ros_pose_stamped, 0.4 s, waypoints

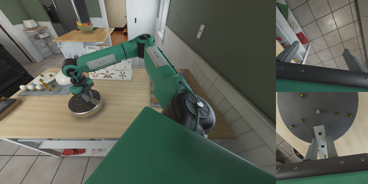R 566 -199 138, 1 0 -100, 16 -99 0, 21. L 480 465 366, 0 0 -100, 0 100 0, 110. Base. Head -55 45. Camera 102 -65 570, 40 -58 -71, -82 -58 0
right_pose: {position: {x: 0.5658, y: -0.1989, z: 0.1382}, orientation: {x: 0.997, y: 0.082, z: 0.003, w: 0.001}}
right_gripper: {position: 0.0209}
left_pose: {position: {x: 0.4796, y: 0.4650, z: 0.3659}, orientation: {x: 0.000, y: -1.000, z: 0.001, w: 0.001}}
left_gripper: {position: 0.1100}
base: {forward: 0.0000, left: 0.0000, turn_left: 0.000}
head: {pan: -0.957, tilt: 0.786}

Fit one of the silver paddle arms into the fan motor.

right_pose: {position: {x: 0.5665, y: -0.2016, z: 0.1371}, orientation: {x: 0.997, y: 0.082, z: 0.002, w: 0.001}}
right_gripper: {position: 0.0000}
left_pose: {position: {x: 0.4793, y: 0.4649, z: 0.3661}, orientation: {x: 0.000, y: -1.000, z: 0.000, w: 0.001}}
